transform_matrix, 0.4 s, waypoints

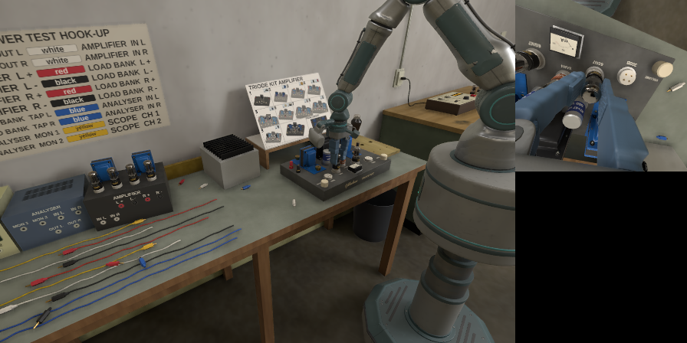R 475 104 94, 1 0 -100, 26 97 0, 26. Base. Camera 31 987 589, 62 -61 -49, -73 -69 -7
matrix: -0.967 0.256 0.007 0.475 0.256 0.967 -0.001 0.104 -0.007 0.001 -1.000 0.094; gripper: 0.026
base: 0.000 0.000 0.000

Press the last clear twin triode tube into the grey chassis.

matrix: -0.967 0.256 0.006 0.474 0.256 0.967 -0.001 0.103 -0.006 0.000 -1.000 0.075; gripper: 0.001
